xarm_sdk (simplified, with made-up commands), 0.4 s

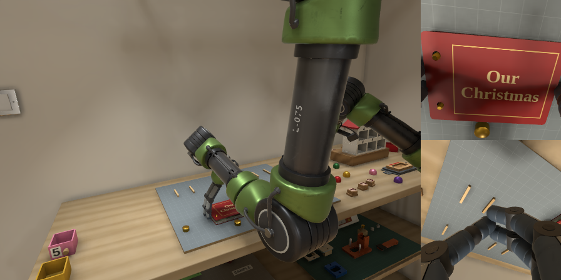R 403 -90 158, 35 14 -93, -58 81 -10, 0, tips 0 -4 144, 12 5 146, -12 5 146. L 467 190 28, 2 -1 -100, 1 -100 1, 126, tips 0 74 145, 12 -70 147, -12 -69 146. Base. Camera -150 474 415, 90 -35 -24, -38 -92 -7
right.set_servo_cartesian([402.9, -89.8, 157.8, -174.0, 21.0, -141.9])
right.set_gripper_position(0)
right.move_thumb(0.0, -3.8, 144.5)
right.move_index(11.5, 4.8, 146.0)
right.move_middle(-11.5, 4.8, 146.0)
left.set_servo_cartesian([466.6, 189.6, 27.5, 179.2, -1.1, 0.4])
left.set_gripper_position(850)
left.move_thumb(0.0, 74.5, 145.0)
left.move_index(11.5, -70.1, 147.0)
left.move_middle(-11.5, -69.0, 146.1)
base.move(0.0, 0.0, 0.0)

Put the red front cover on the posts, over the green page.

right.set_servo_cartesian([403.0, -89.8, 157.8, -174.0, 21.0, -141.9])
right.move_thumb(0.0, -3.5, 144.7)
right.move_index(11.5, 3.7, 145.6)
right.move_middle(-11.5, 3.7, 145.6)
left.set_servo_cartesian([465.5, 187.5, 27.0, 179.2, -1.2, 0.4])
left.set_gripper_position(754)
left.move_thumb(0.0, 68.9, 147.1)
left.move_index(11.5, -67.3, 147.9)
left.move_middle(-11.5, -61.9, 148.0)
